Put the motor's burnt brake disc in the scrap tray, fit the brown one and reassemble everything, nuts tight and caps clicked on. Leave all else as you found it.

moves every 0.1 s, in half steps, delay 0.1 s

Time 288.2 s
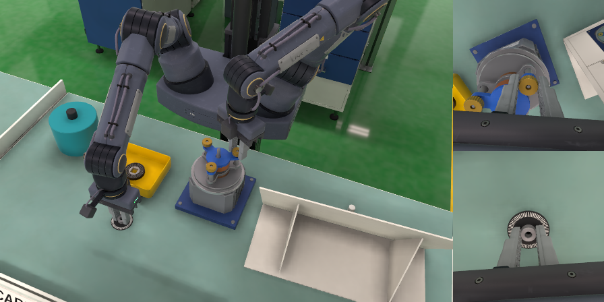C548 R444726395500600501406500535018e458631463 L515687420500600500563500422024e579605459

L502498500500512500500
hold
hold
L502498500500500498510
hold
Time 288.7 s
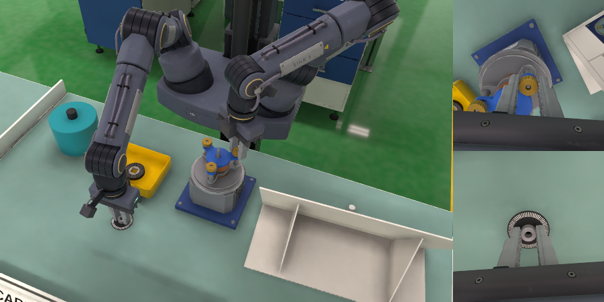C548 R444726395500600501406500535018e458631463 L515687420500600500559500419024e582607456

hold
L502498500498500500500
hold
hold
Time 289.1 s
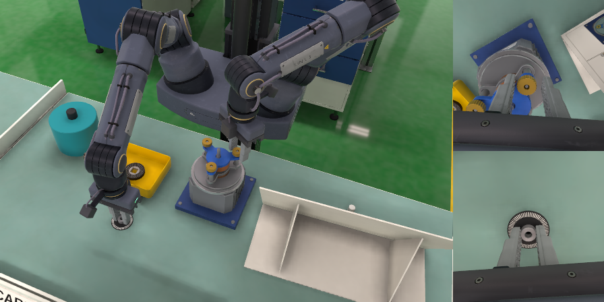C548 R444726395500600501406500534018e458631463 L516686419500600500558500419034e582607456

hold
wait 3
L498498504
hold
hold
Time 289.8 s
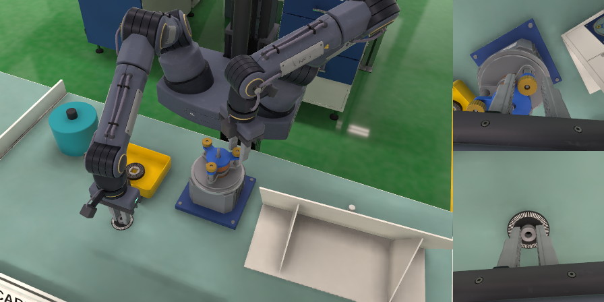C548 R444726395500600501406500535018e458631463 L515686420500600500558500419034e582607456

hold
R498490502 L500486502
R498480502 L500470502e504502500
R500466502 L500454502e508504499
R504454502 L506450502500492500503e510502503
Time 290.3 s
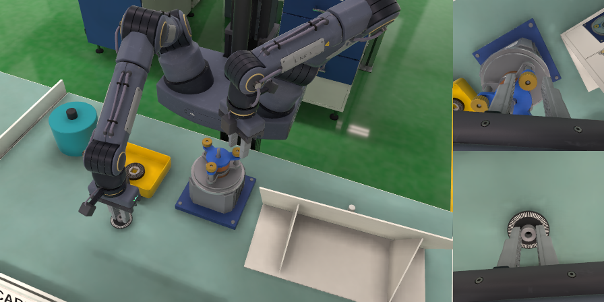C548 R444723395500600501406500535018e458629464 L515681420500600500558500419034e583607457

R515434507 L534466498500454500500
R529418514 L568490493500412500500
R549410521 L592512490500392500500
R566410526 L602522489500386500500
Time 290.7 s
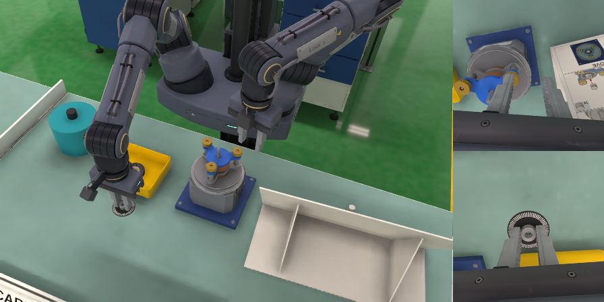C548 R449707398500600500406500534018e461621470 L527678418500600500591500458037e586603467

R576416531 L603528487500384500500
R580420533 L603530487500384500500
R584426534500500500500 L601534487500386500500
R587430536 L600536489500386498500
